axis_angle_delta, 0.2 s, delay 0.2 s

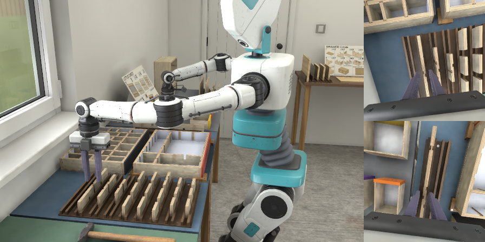R 554 -252 34, 0 0 -100, -20 98 0, 30. L 546 462 68, 0 0 -100, -98 -20 0, 30. Base. Camera -151 1438 666, 33 -89 -32, -94 -35 0

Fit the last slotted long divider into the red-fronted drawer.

right position: 0.0 0.0 0.0; rotation: 0.00 0.01 1.00 0.5; gripper: 0.0
base: 0.0 0.0 0.0
